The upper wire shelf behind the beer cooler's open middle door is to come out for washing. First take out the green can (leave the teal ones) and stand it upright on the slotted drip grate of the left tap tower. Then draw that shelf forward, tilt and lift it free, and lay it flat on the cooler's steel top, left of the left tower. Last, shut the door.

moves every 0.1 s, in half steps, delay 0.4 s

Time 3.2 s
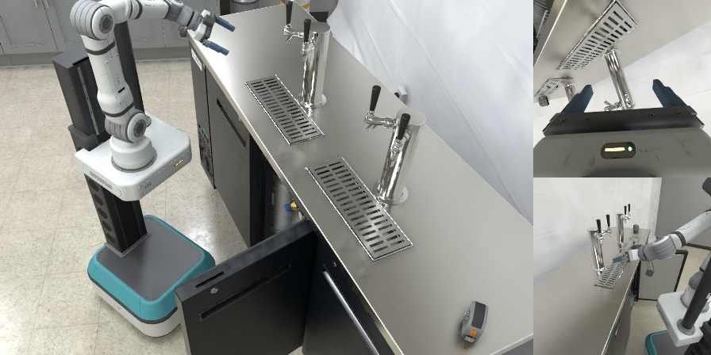C545 R474732661586552500515474595110e381672584

hold
R501500498
R504502498
R511504493499498502500
R520506491500494504500
R527508486500492504500
R533510481500490504500
R539510475500490504500
R544508471500488504500
R547506466501486503500
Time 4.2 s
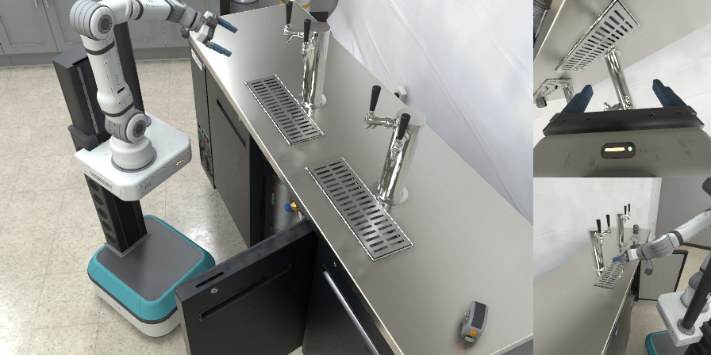C545 R478733659585553503513475596110e380672583

R550504461502484501500
R550500453502484497500
R550494449501484494500
R549486443501484491500
R548478438503484488500
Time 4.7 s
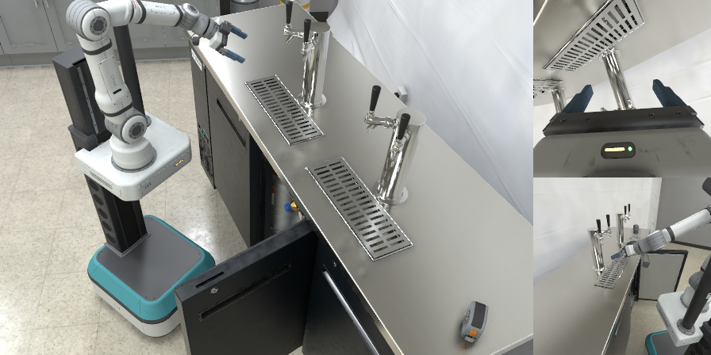C545 R489735651582556512502475597110e377673584

R544474433502486482500
R540468428501488479500
R534464427499488478500
R527458425499490476500
R521456424498492473500
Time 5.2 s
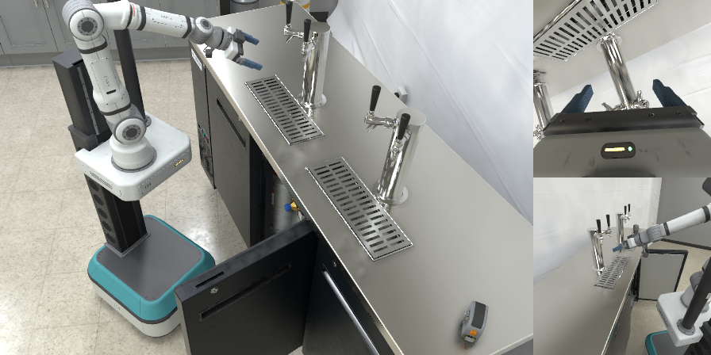C545 R502731636584548525486474596110e373673586

R517454426496496472500
R510456431494498472500
R506458438494498475500
R501462444495500478500
R501470453495500481500
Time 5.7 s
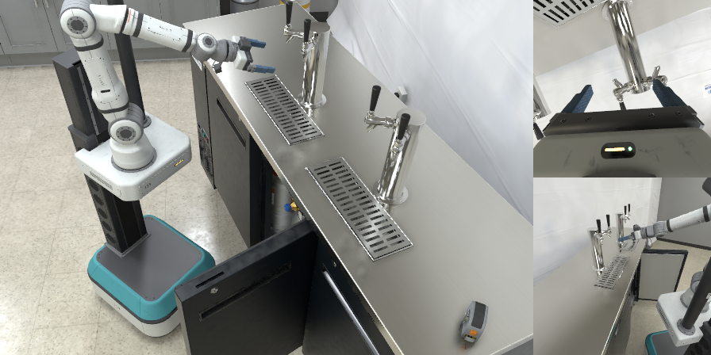C545 R509722618590529532473480594110e369673590

R500476462495500485500
R498482473496500488500
R498488485
hold
hold
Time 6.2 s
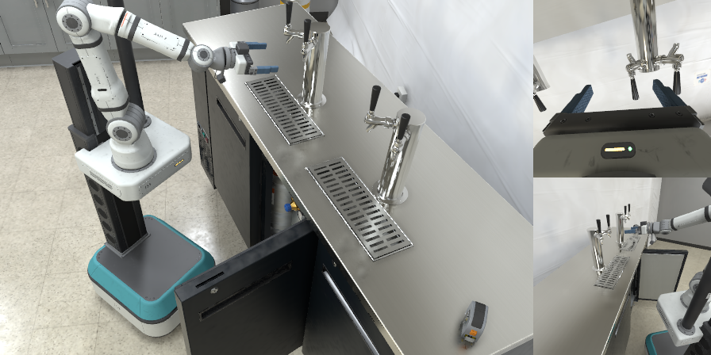C545 R509713604594514532469490595110e367674593

hold
R500502500
R500508500e500508500
R500518500e500518500
R500528500e500530500
R500538500e500538500
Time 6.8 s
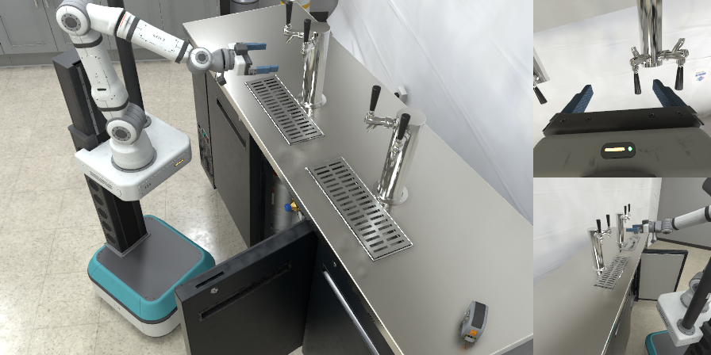C545 R509712602594511532469492595110e367674593

R500546500e500544500
R500554500e503546499
R500554500e503544499
R500550500e503544499
R500544500e500544500
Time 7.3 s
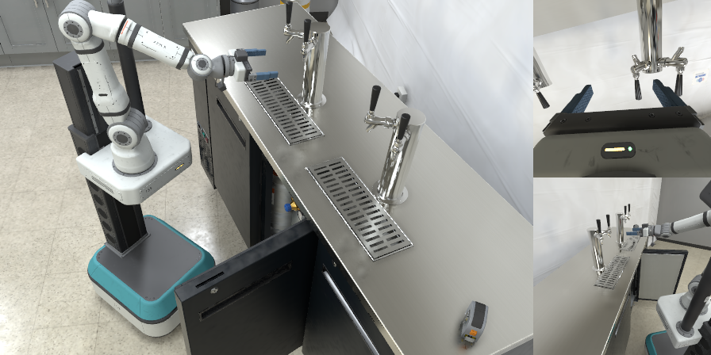C545 R509720602594511532469492595110e367681593

R500542500e500544500
R500540500e500544500
R500542500e500544500
R500546500e500544500
R500544500e500544500
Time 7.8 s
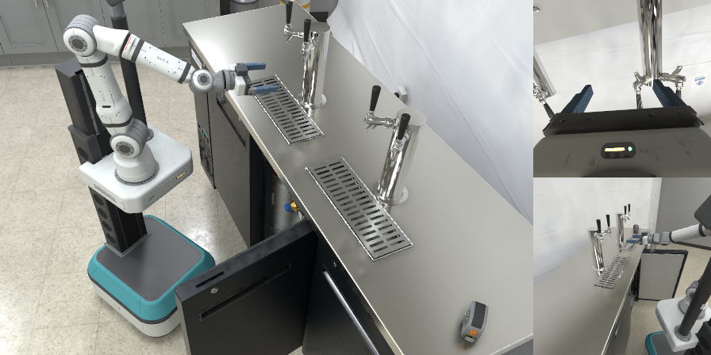C545 R509733602594511532469492595110e368693593

R500544500e500544500
R500540500e500544500
R500544500e500544500
R500540500e500544500
R500542500e500544500
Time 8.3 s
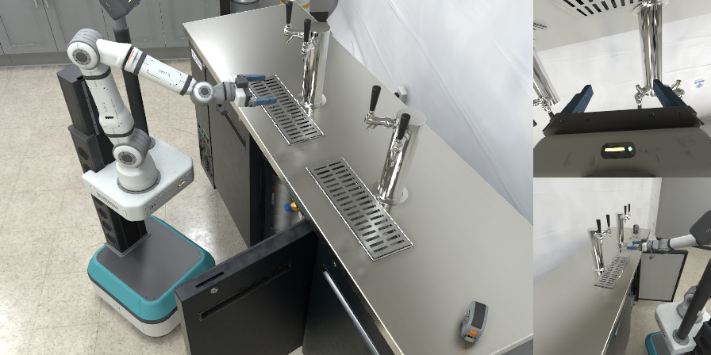C545 R509744602594511532469492595110e368704593

R500542500e500544500
R500546500e500544500
R500544500e500544500
R500544500e500544500
R500544500e500544500
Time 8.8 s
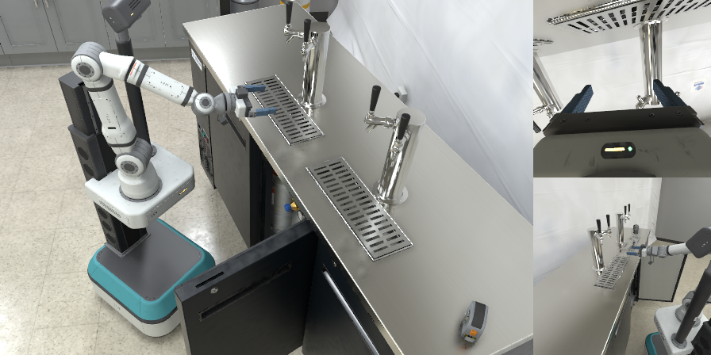C545 R509755602594511532469492595110e368715593

R500542500e500544500
R500540500e498544499
R500534500e496544500
R500526500e496540500
R500514500e497524501
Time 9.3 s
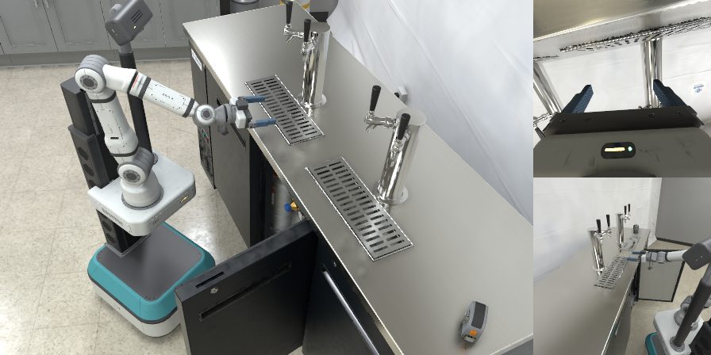C545 R509766602594511532469492595110e368726593

hold
hold
R490502482499500497500
R476504462499500494500
R461504441498500492500
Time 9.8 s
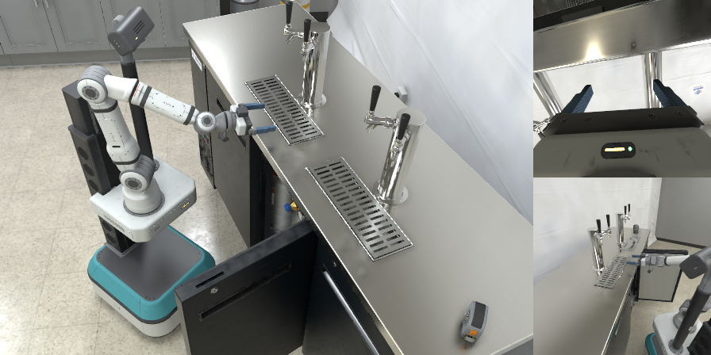C545 R509772602594511532469492595110e367734593

R454508429498498492500
R452526418497498493500
R452542414496496495500
R466564418497496498500
R484580427498494503500
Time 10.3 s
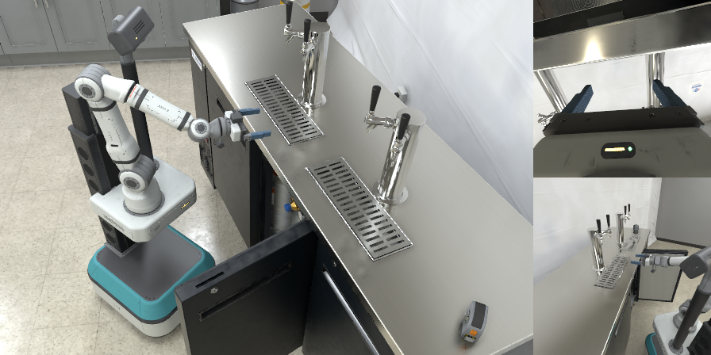C545 R502773592594507532468495595110e364735598

R507594436499492506500
R524598446499490506500
R543598456499490506500
R556594466499490506500
R567588476500492504500
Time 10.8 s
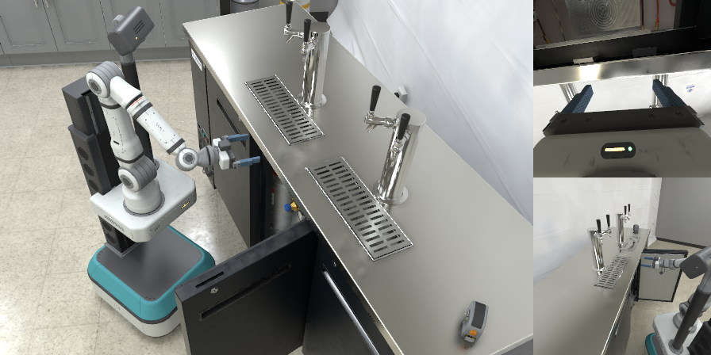C545 R496789572593508537463497593110e379733596

R574586480500492504500
R578582485498492503500
R577582486498492503500
R579580490499492502500
R581580491499492502500
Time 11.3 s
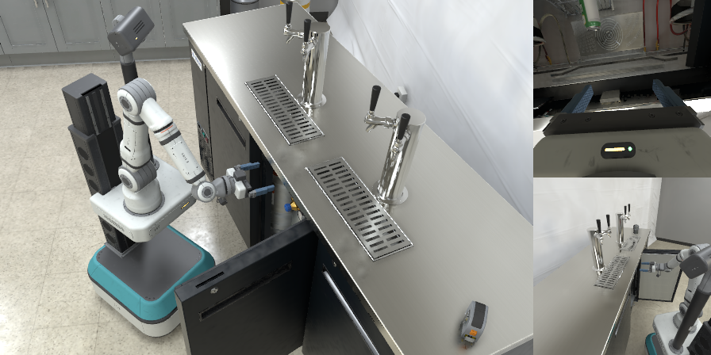C545 R511813564589512545456496590110e409737574

R581580494497494501500
R580578496498494499500
R580578496498494499500
R580580496498494499500
R579578497498496499500
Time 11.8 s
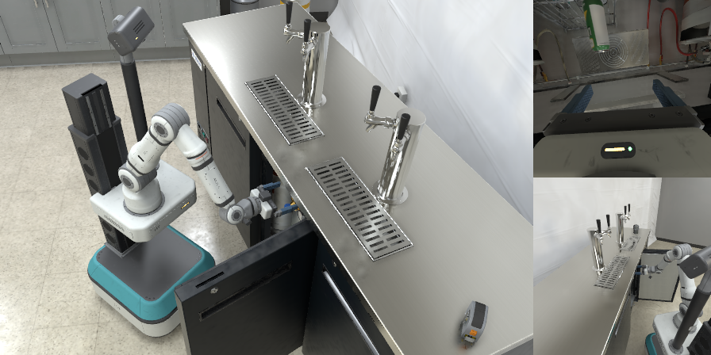C545 R531834562585514551449497586110e435751561

R577578498498496499500
R567570499497496498500
R557560500
R542542500498498499500
R531530500
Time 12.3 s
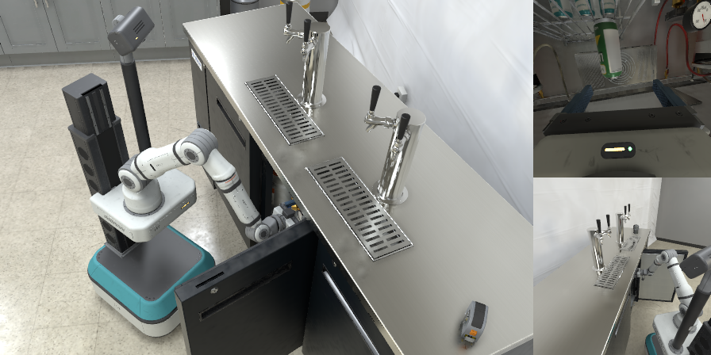C545 R552854561582514555444498583110e455771554

R514514500
R504504500
hold
hold
R514502508
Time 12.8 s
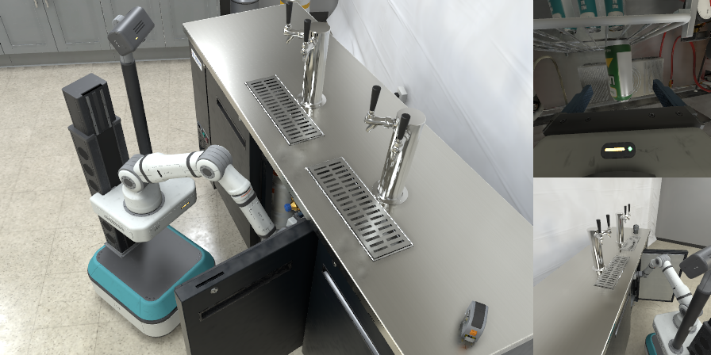C545 R562865561581514557443500582110e464783553

R530506516
R549512528
R558514531
R565516536
R565514536500500500495
